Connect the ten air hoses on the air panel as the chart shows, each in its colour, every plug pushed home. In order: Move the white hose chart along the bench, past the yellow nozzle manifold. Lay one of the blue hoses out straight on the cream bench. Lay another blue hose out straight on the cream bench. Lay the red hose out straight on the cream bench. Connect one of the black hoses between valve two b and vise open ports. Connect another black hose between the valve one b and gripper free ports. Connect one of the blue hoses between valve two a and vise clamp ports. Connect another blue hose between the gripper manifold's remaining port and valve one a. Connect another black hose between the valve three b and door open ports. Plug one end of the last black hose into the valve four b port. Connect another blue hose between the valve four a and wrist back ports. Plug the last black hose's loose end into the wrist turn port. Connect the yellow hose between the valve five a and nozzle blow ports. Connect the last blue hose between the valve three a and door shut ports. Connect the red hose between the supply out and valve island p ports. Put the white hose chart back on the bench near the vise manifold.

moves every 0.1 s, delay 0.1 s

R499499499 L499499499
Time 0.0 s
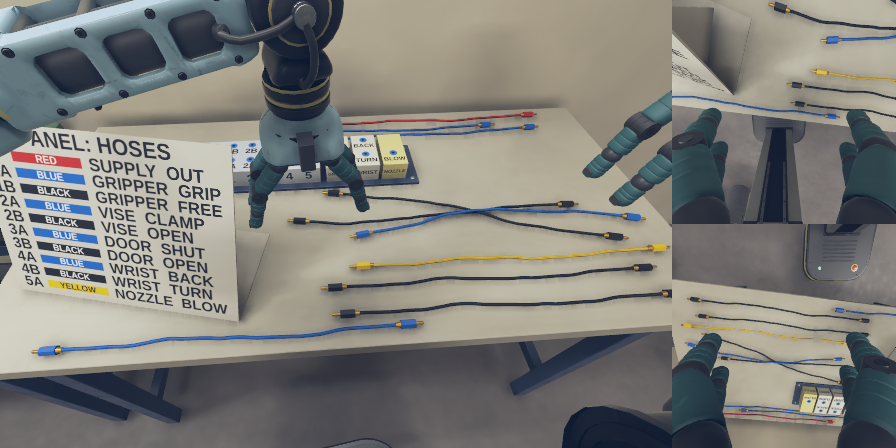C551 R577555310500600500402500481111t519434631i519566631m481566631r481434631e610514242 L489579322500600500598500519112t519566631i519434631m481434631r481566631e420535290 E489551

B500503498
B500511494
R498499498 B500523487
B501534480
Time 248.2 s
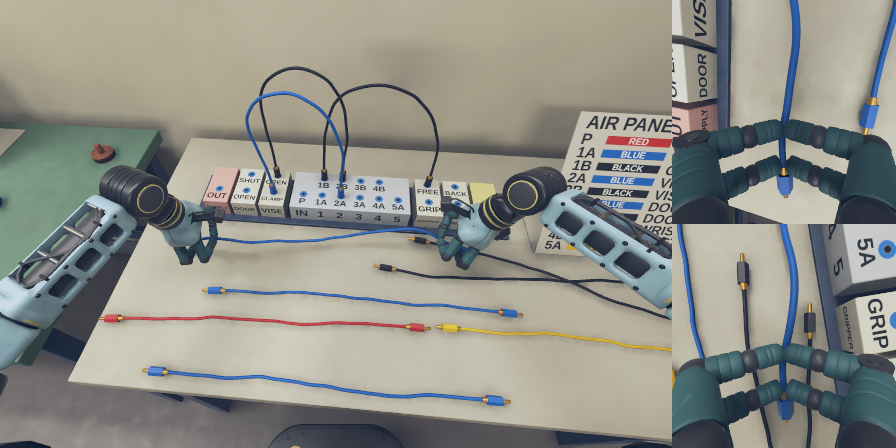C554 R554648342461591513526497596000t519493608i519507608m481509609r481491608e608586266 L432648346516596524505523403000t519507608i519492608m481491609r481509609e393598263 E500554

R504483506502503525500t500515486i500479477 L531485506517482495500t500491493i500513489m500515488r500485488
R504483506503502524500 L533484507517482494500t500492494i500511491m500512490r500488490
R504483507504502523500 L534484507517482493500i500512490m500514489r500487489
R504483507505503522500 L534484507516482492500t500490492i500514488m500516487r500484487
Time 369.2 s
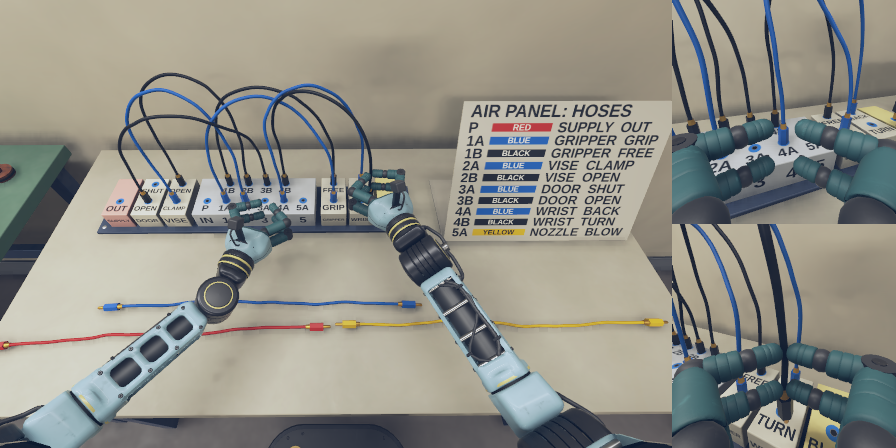C554 R514627372462504592592496538002t519492609i519510609m481509609r481491608e565619251 L464636359530504595595501470015t519516609i519484609m481484609r481516609e406613246 E500554

R495502508
hold
Rt500506496i500491494m500492494r500507495
Rt500504497i500494496m500495496r500504497
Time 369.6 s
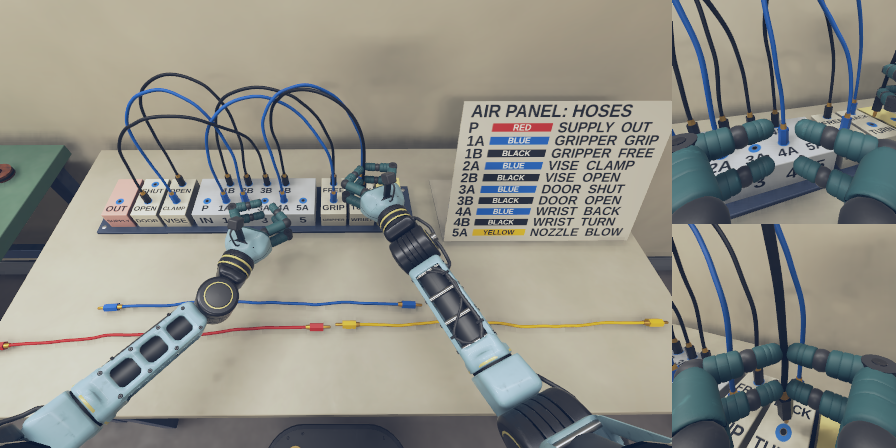C554 R511628377462504593592496538002t519492609i519510609m481509609r481492608e561619255 L464636359530504595595501470015t519516609i519484609m481484609r481516609e405613246 E500554

hold
R502501499499500504500m500494496
R504503498498500508500
R504506498497500508500
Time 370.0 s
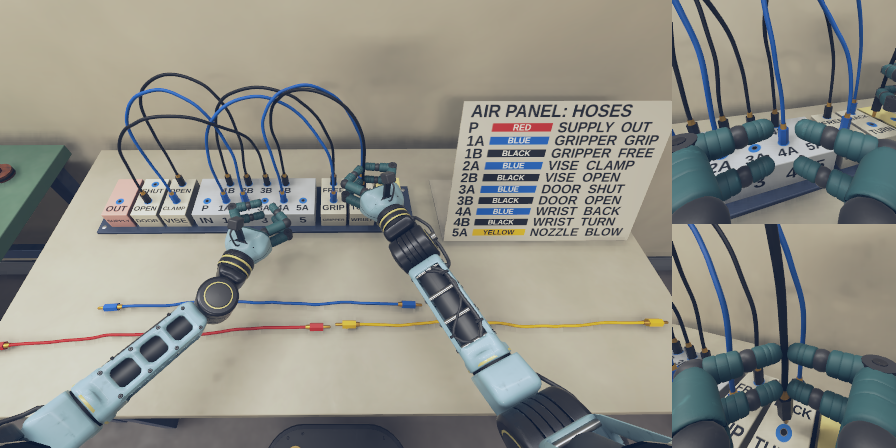C554 R511629377462504593592497538002t519491609i519510609m481510609r481491608e561619256 L464636359530504595595501470015t519516609i519484609m481484609r481516609e405613246 E500554

R503507499t500504498
R501507499
R500506499
R500504499
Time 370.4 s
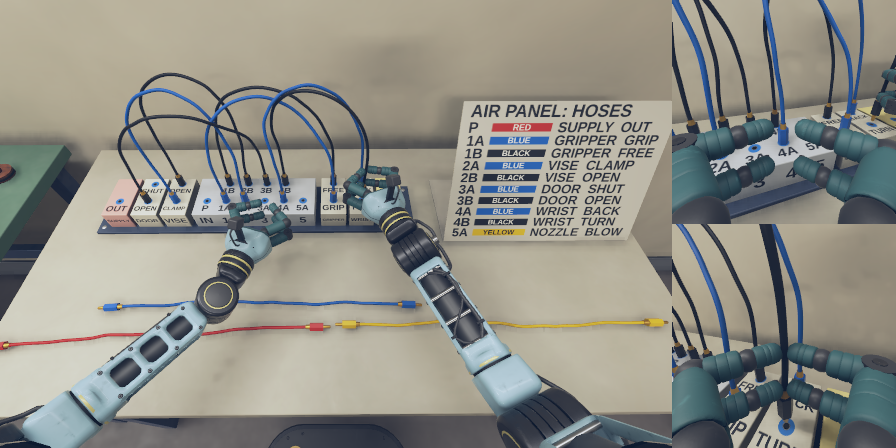C554 R512631377462504592592504538002t519491609i519510609m481510610r481491608e561619255 L464636359530504595595501470015t519516609i519484609m481484609r481516609e405613246 E500554

hold
hold
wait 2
R501501499
R501503499
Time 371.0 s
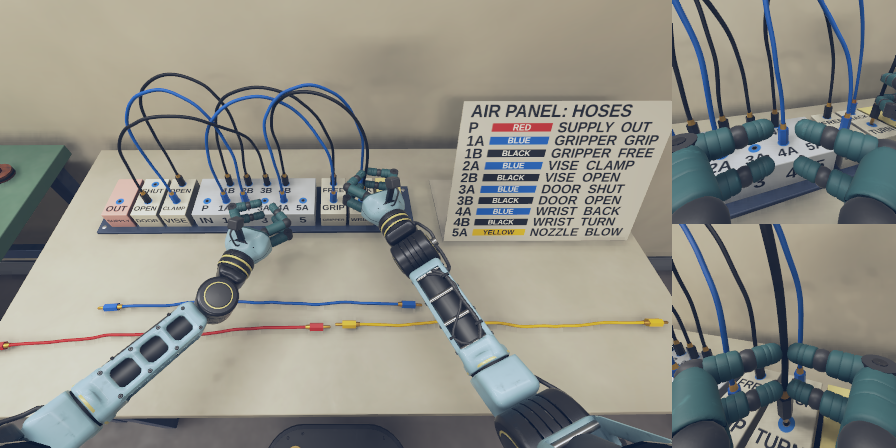C554 R512632377462504592592504538002t519491609i519510609m481510610r481491608e560619255 L464636359530504595595501470015t519516609i519484609m481484609r481516609e405613246 E500554

R501505499
R500508499
R500509499
hold
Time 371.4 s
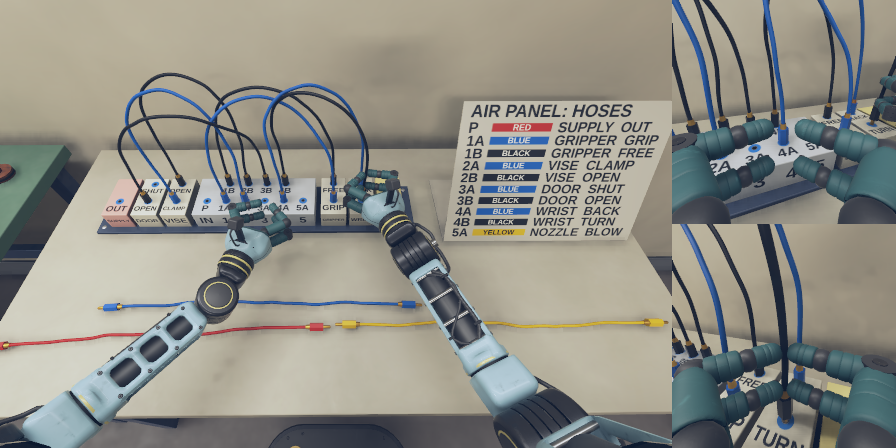C554 R512633377462504592592504538002t519491609i519510609m481510610r481491608e560619255 L464636359530504595595501470015t519516609i519484609m481484609r481516609e405613246 E500554

Rt500505497m500493495r500506497
Rt500506496i500492494m500492494r500507496
Ri500491494m500491493r500508495
Rt500507495i500490493m500490492r500508494
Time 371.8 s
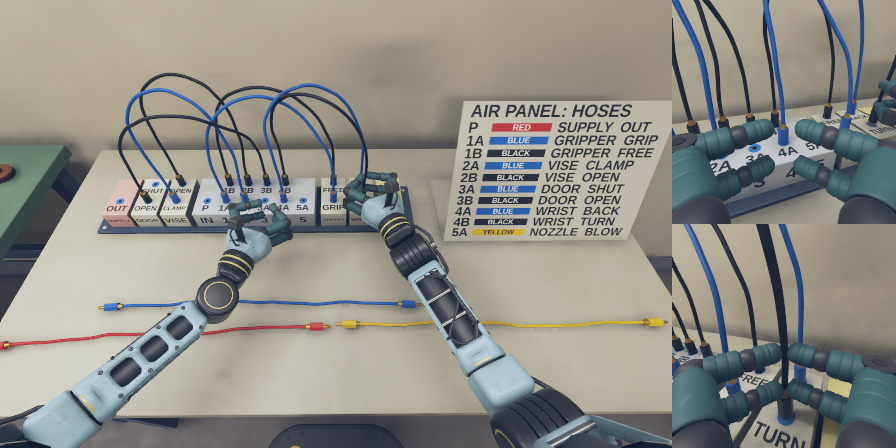C554 R512635377462504592592504538002t519492609i519510609m481510610r481492608e559619256 L464636359530504595595501470015t519516609i519484609m481484609r481516609e405613246 E500554

Ri500489491m500489491r500509493
R501503499t500511490i500483485m500483485r500515487
R501504500t500516484i500477476m500477475r500521478
R501506500
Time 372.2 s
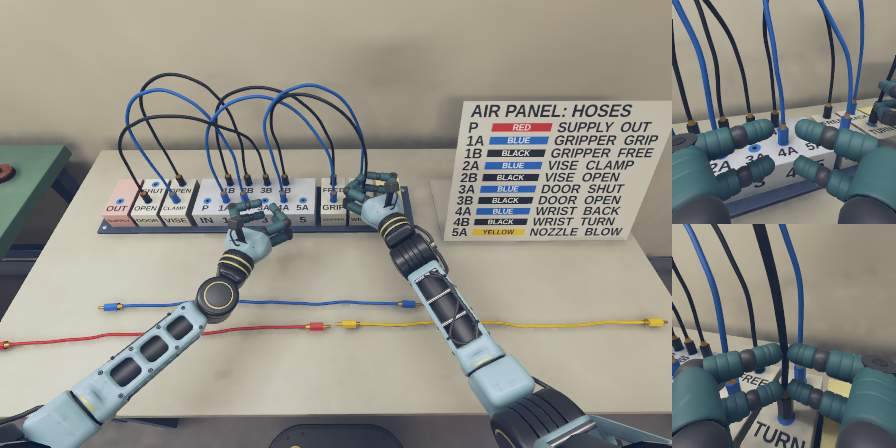C554 R512635377462504592592504538001t519492609i519510609m481509609r481492608e559619256 L464635359530504595595501470015t519516609i519484609m481484609r481516609e405613246 E500554

R501510500t500514487i500480480m500479478r500519481
R501513499t500513489i500482483m500481482r500517484
R501516498t500511491i500484486m500484485r500514487
R501516499t500509493i500486489m500486488r500512490
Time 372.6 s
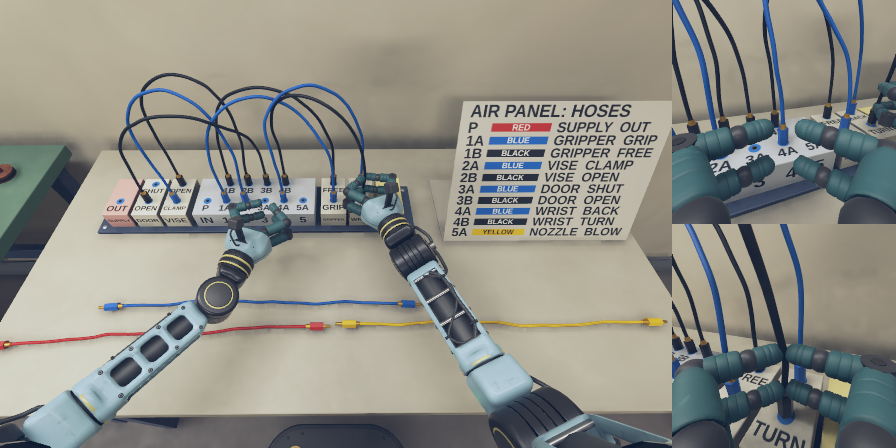C554 R512636378462503592592504538000t519492608i519509608m481509609r481493608e558619257 L464635360530504595595501470015t519516609i519484609m481484609r481516609e406613247 E500554

R501514501t500508495i500489492m500488491r500510493
R500512502t500506496i500491494m500491493r500507495
R500512503t500504498i500494497m500494496r500504498
R500508503t500503498i500496497m500496497r500503498
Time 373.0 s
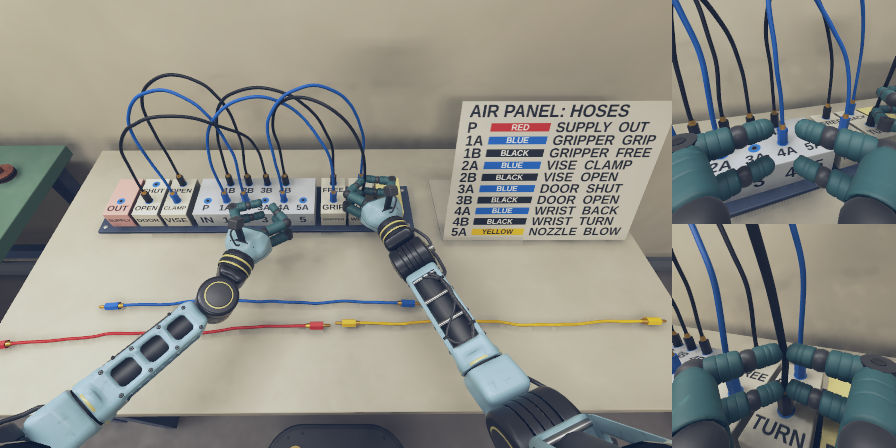C554 R512637378462503592592504538001t519492609i519509609m481509609r481492608e557619258 L464635360530503595595501470015t519516609i519484609m481484609r481516609e405613248 E500554

R501501502i500496497r500502499
R501498501
Rr500503499
hold
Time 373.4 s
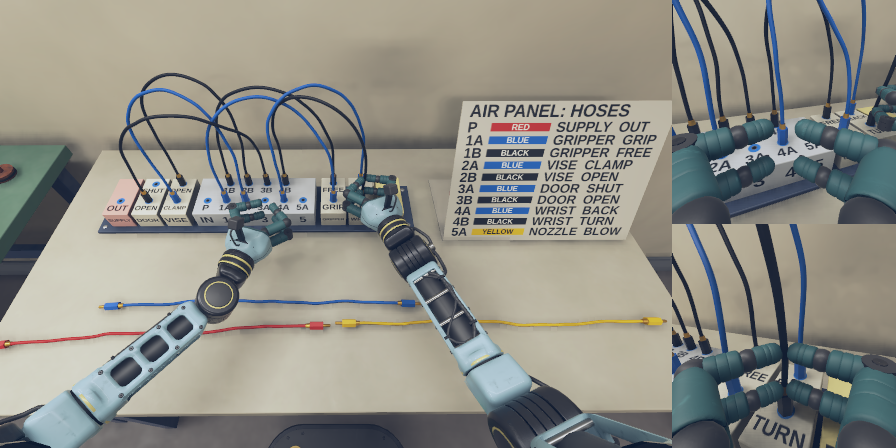C554 R512637378462505592592504538002t519491609i519510609m481509609r481492607e558619257 L464635360530504595595501470015t519516609i519484609m481484609r481516609e405613247 E500554

hold
hold
Rt500502498i500496497m500497498r500502499
R501500499t500499499i500500498m500500499r500498500
Rt500495500i500504500m500505500r500494501
